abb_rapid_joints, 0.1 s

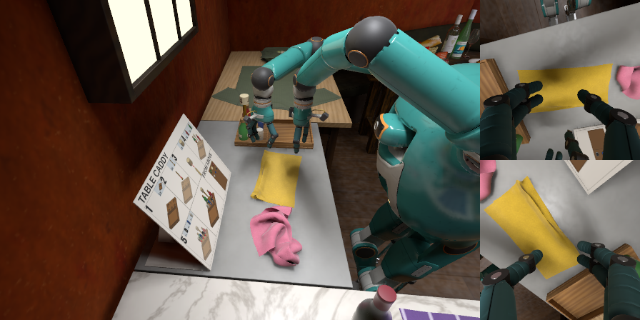R joints 97 51 -76 88 94 -86 96, 523 -134 143, -1 1 -100, 78 -62 -1, 51, tips 0 -35 145, 12 34 146, -12 34 147. L joints 141 15 -118 88 -42 53 147, 392 -107 155, 0 0 -100, 27 96 0, 52, tips 0 35 146, 12 -34 146, -12 -34 147. Torso joints 462. Base. Camera 484 718 711, 11 -78 -61, -99 -11 -4
T_ROB_R: MoveAbsJ [97.2,50.8,-75.9,88.1,94.3,-86.5,96.4], vmax, fine, tool0;
T_ROB_R: g_MoveTo 51.4;
T_ROB_R: Set_thumb [0.0,-34.8,145.1];
T_ROB_R: Set_index [11.5,33.7,146.5];
T_ROB_R: Set_middle [-11.5,33.7,146.5];
T_ROB_L: MoveAbsJ [141.1,15.2,-118.0,88.0,-41.8,52.6,147.1], vmax, fine, tool0;
T_ROB_L: g_MoveTo 51.9;
T_ROB_L: Set_thumb [0.0,35.3,145.8];
T_ROB_L: Set_index [11.5,-33.8,146.4];
T_ROB_L: Set_middle [-11.5,-33.5,146.7];
Set_torso [462.4];
Set_base [0.0,0.0,0.0];

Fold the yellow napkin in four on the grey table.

T_ROB_R: MoveAbsJ [97.6,49.6,-75.8,86.6,94.3,-86.8,105.2], vmax, fine, tool0;
T_ROB_R: g_MoveTo 51.9;
T_ROB_R: Set_thumb [0.0,-34.6,144.9];
T_ROB_R: Set_index [11.5,33.6,146.4];
T_ROB_R: Set_middle [-11.5,33.8,146.4];
T_ROB_L: MoveAbsJ [141.0,15.2,-118.0,87.9,-41.8,52.5,147.1], vmax, fine, tool0;
T_ROB_L: g_MoveTo 52.1;
T_ROB_L: Set_thumb [0.0,34.6,145.8];
T_ROB_L: Set_index [11.5,-33.1,146.3];
T_ROB_L: Set_middle [-11.5,-33.8,146.6];
